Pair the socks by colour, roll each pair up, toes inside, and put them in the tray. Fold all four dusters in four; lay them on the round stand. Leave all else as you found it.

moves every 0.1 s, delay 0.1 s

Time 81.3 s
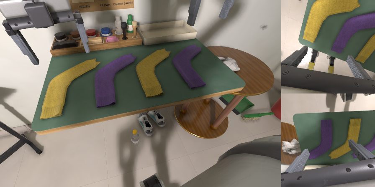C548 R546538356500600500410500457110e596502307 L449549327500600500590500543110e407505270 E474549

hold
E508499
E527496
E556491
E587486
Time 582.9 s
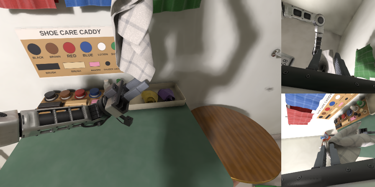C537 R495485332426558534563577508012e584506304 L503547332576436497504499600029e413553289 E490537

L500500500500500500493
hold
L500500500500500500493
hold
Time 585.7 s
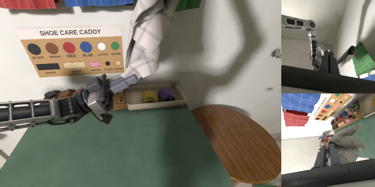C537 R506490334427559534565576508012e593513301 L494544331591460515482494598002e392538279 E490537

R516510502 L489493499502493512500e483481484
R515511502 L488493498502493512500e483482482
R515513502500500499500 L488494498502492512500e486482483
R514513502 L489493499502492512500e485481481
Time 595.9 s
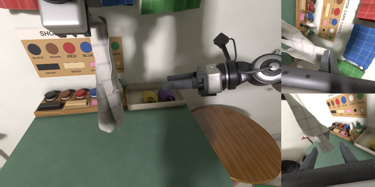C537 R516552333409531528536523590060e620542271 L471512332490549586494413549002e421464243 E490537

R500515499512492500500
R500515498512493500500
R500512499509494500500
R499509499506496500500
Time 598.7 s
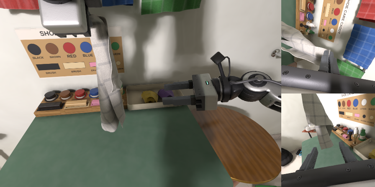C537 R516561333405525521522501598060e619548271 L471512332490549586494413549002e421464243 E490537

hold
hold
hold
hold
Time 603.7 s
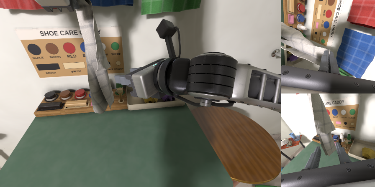C537 R487544332436535568572499569042e590548304 L459505349490550586494413549002e409474256 E490537

R484490502499513500500 L496498506
R484490502499512499500 L496497506
R485491503499511499500e462485512 L497497505
R486492503500511499500e465480509 L498499504
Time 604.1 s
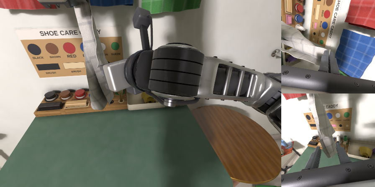C537 R480540333450536578584500554042e571545313 L457504352490549586494413549002e409475257 E490537

R487493502500510499500e472475507 L498499503
R490494501500508500500e479478504 L498499502
R493496501500506500500e484487502
Re493495501
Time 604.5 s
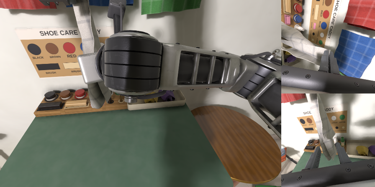C537 R474536334463537585592499540042e557535316 L457503354490549586494413549002e409476257 E490537

hold
hold
hold
hold
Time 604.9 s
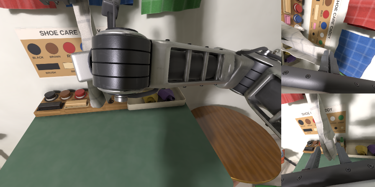C537 R473536335464537586592499539042e556534316 L457503354490549586494413549002e409475257 E490537

hold
R500499500
hold
hold
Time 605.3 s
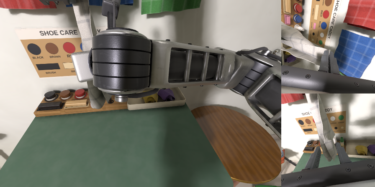C537 R473536335464537586592499539042e556534316 L457503354490549586494413549002e409475257 E490537

hold
hold
hold
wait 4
R499502503e502497500
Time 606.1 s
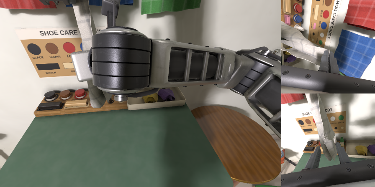C537 R473535335464537586592499539042e556534316 L457503354490549586494413549002e409475257 E490537

R497504507e503494500
R495505512e505492500
R494506515499500500500e503496500
R494507517
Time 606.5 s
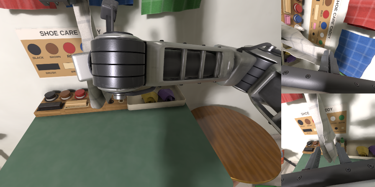C537 R471538339464537586592499539042e557532316 L457503354490549586494413549002e409475257 E490537

R494507517
R493507516500500501500
R493507515
R495506512
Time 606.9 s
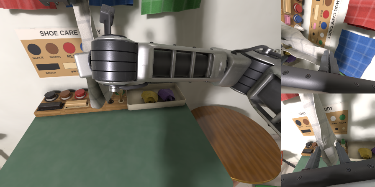C537 R469541346464538585592500539042e557534316 L457503354490549586494413549002e409475257 E490537

R497504509
R498502505
hold
hold
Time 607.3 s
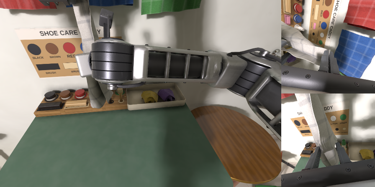C537 R467542349464538585592500539042e557535316 L457503354490549586494413549002e409475257 E490537

R500500499500500500493
hold
R500500500500500500493
hold
R500499500500500500493
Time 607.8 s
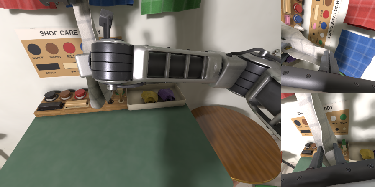C537 R467542349464538585592500539028e557535316 L457503354490549586494413549002e409475257 E490537

hold
R500500500500500500493
hold
R500500500500500500495
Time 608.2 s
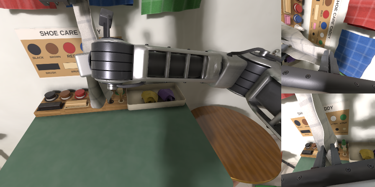C537 R467542349464538585592500539014e557535316 L457503354490549586494413549002e409475257 E490537

hold
R500500500500500500497
hold
R500500500500500500497
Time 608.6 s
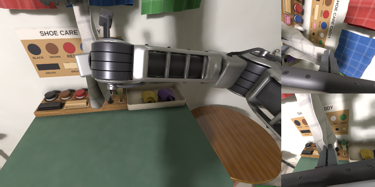C537 R467542349464538585592500539002e557535316 L457503354490549586494413549002e409475257 E490537

hold
hold
R500500500500500500504
hold
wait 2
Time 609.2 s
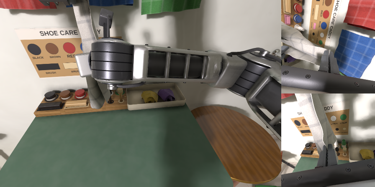C537 R467542349464538585592500539002e557535316 L457503354490549586494413549002e409475257 E490537

hold
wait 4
R504500500500499498500 L501500500
R508499500500498496500 L503501499499500500500
R512498499500497493500 L505502498
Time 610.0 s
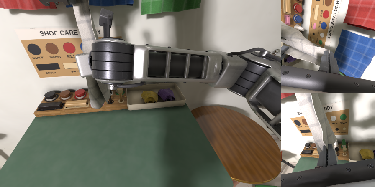C537 R468542349464538585592499540002e557535316 L457503354490549586494413549002e409475257 E490537

R515498499501497491500 L506503497499500500500
R517499500501496490500 L507503496498500500500
R518499499501495490500 L508503496
R519497499501495490500 L508503496498500500500
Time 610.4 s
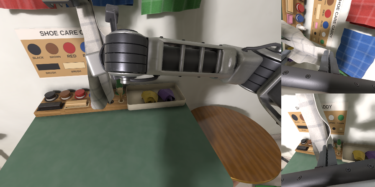C537 R474541349464542584589487544002e564532316 L459504352490551585494414551002e410475258 E490537

R518497499501496489500 L507504496
R518497499501496489500 L507503496498500500500
R518497499501496489500e517488495 L507503496
R519496499501496489500 L508504496498500500500
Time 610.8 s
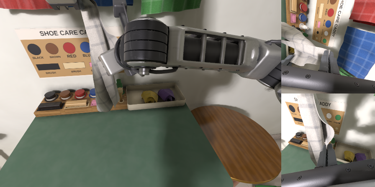C537 R482540348466546582583473550002e571529314 L462506351490554584494416553002e412474259 E490537

R519496499500495489500 L508504496
R518496499500495489500 L507504496498500500500
R518496499501495490500 L507504496
R518496498501496490500 L507504496498500500500
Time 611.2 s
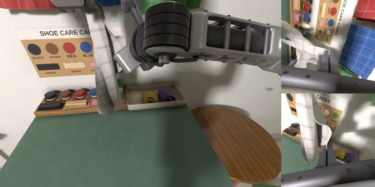C537 R491538347468551580572458556002e580524310 L466508349490556582494417556002e415474259 E490537

R519496498501496489500 L508505496
R519495499501495489500 L508505496498500500500
R518495499501495489500 L508504495
R518495498500496489500 L508504495498500500500
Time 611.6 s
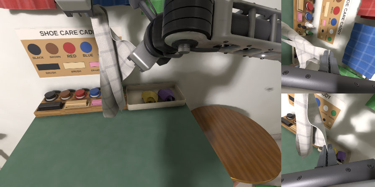C537 R500536347471555578560447559002e587521307 L469510347490558581493419558002e417473260 E490537

R518494498500496490500 L508505495
R518494499500495490500 L508505496498500499500
R519494499501495489500 L508505495498500499500
R519493498501495489500 L508505495498500500500
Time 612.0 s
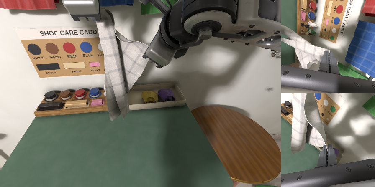C537 R507534346475559577547438563002e592518303 L473512345490560579493420560002e419473261 E490537

R518492498500495489500 L508505495498500500500
R518492498500496490500 L508505495e508497499
R518492498500496490500 L508506495498500500500
R519492498501495489500e511492489 L508506494498500500500
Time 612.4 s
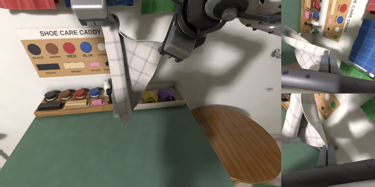C537 R514531345478562575534432565002e596517300 L476514343490562578493421561002e421472261 E490537

R519492498501495489500 L508506495498500500500
R518492498500495489500 L509506495498500500500
R518491498500496489500 L509506495
R518490498500496490500 L508506494498500499500
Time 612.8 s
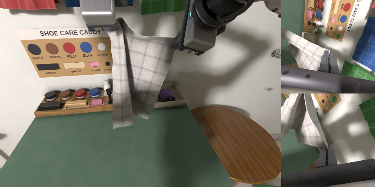C537 R524527344484565574515427567002e601514295 L480517340490564576492423564002e424471262 E490537

R518490498500495490500 L508506494
R518490498501495490500 L508506495498500500500
R517491498501496490500 L508506495498500500500
R513493498500497492500 L506505496
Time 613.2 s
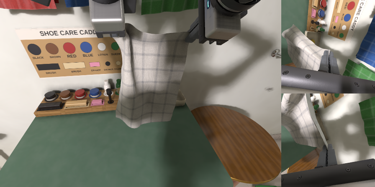C537 R531523343488566574501426567002e603513292 L483519338491566575492425565002e426471262 E490537

R509494499500498495500 L504504497
R504496499500499498500 L502502498499500501500
hold
hold
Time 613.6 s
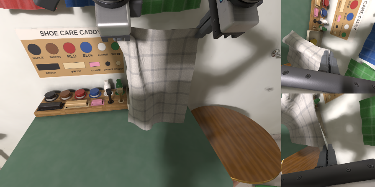C537 R535521342491567574492426567002e605513291 L485520336491567574492426567002e427471263 E490537

hold
R500500500
hold
hold
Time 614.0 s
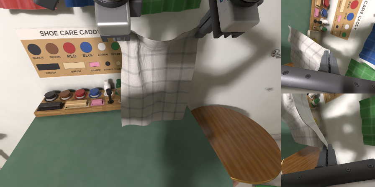C537 R535521342491567574492426567002e605512291 L485520336492567573492426567002e427471263 E490537

hold
hold
hold
hold
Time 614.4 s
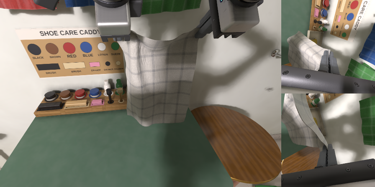C537 R535521342491567574492426567002e605513291 L485520336491567573492426567002e427471263 E490537

hold
hold
hold
hold
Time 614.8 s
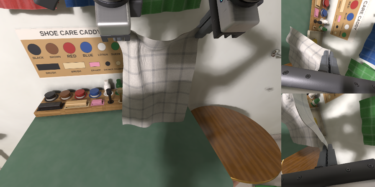C537 R535521342491567574492426567002e605513291 L485520336491567573492426567002e427471263 E490537

hold
hold
hold
hold
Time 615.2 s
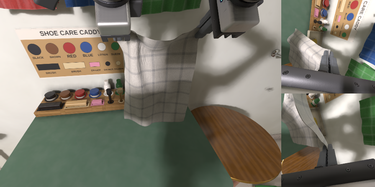C537 R535521342491567574492426567002e605513291 L485520336491567573492426567002e427471263 E490537

hold
hold
hold
hold
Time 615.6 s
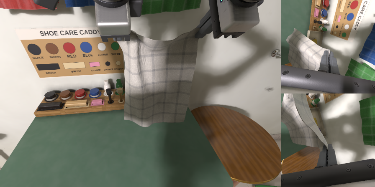C537 R535521342491567574492426567002e605513291 L485520336491567573492426567002e427471263 E490537

hold
hold
hold
hold
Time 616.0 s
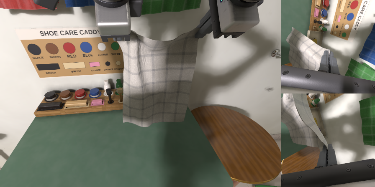C537 R535521342491567574492426567002e605513291 L485520336491567573492426567002e427471263 E490537

hold
hold
hold
hold
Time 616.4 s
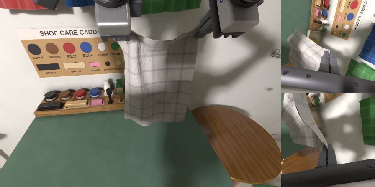C537 R535521342491567574492426567002e605513291 L485520336491567573492426567002e427471263 E490537

hold
hold
hold
hold
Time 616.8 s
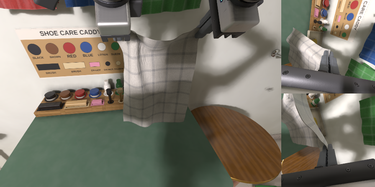C537 R535521342491567574492426567002e605513291 L485520336491567573492426567002e427471263 E490537

hold
R499501496499500500500 L498502497
R498502492498500500500 L496503492499500501500
R496504487497500499500 L493505487497500500500
R496506483497500499500 L492507483496499500500
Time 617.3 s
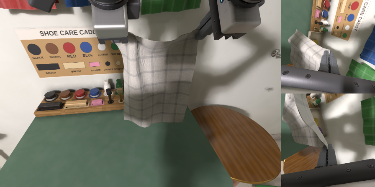C537 R534521340491568572493427568002e605512291 L484521334491568573492427568002e426471262 E490537

R495508481496500499500 L492508481496499500500
R496509480495500499500 L493509479496500500500
R496510480495500499500 L493510479496500499500
R496510480495499500500 L493511479495500499500
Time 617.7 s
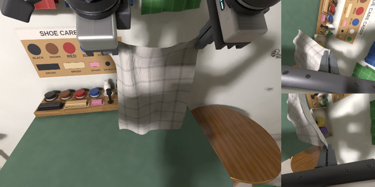C537 R532526331493573568491432573002e603511291 L480526325491573568491431572002e420471259 E490537

R497511479494500500500 L495511479494500499500e492499493
R498512479494500499500 L496512479493500500500
R497513479494500499500 L496513480493500500500
R497514480493500499500 L497513480493500499500
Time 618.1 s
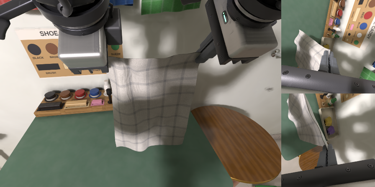C537 R531530323493578562491437577002e603511292 L478530317492578562491437577002e418471257 E490537

R498513481493500499500e499496499 L497513481494500499500
R499512482494500499500 L498513482494500499500
R500510486495500499500 L500511485495500499500
R500508490496500499500 L500507490496500500500
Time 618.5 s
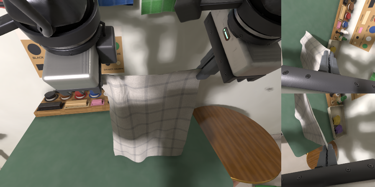C537 R530535315494583555490445583002e602509292 L477536308493583555490445583002e415472256 E490537

L500504495
hold
R500500500
hold
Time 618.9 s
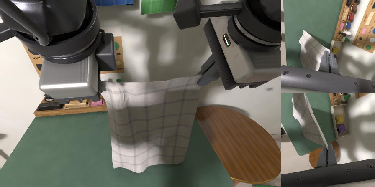C537 R530537313494585553490447584002e602509292 L477537306493585553490447584002e415472257 E490537

hold
hold
hold
hold
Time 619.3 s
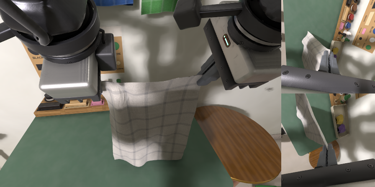C537 R530537313494585553490447584002e602509292 L477537307493585553490447584002e415472257 E490537

R499504503 L500504503500500499500
R499509506 L499508506
R498514510500499501500 L498513510
R498517513 L498516513500500499500
